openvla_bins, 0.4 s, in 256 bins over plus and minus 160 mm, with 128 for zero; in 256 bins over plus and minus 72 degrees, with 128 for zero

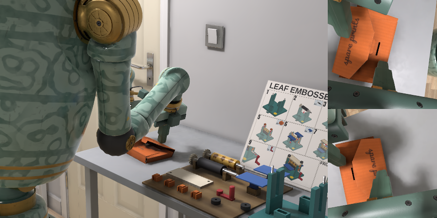R -5 90 1579, -16 82 55, 80 -21 55, 0. L -103 98 1575, 15 99 -5, -79 9 -61, 0. Camera 558, 1 -96 -27

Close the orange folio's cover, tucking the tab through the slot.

126 128 127 128 128 128 0 128 128 128 128 128 128 0
